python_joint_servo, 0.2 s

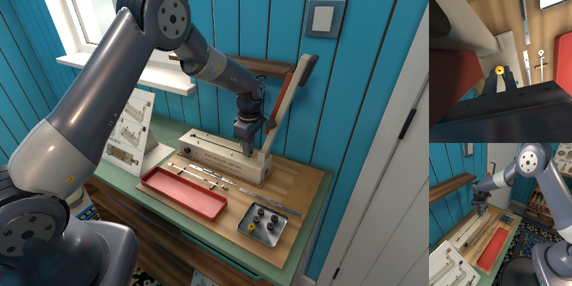R joints 43 59 64 0 56 81, 468 -387 103, 0 0 -100, -83 56 0, 18. Torso joints 584. Base. Camera -168 -311 600, 81 4 -59, 1 -100 -6
arm.servo_j([0.758, 1.030, 1.125, -0.004, 0.983, 1.414])
arm.gripper.move(0.018)
torso.move(0.584)
base.move(0.000, 0.000, 0.000)

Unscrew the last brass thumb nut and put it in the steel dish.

arm.servo_j([0.760, 1.023, 1.140, -0.003, 0.975, 0.900])
arm.gripper.move(0.015)
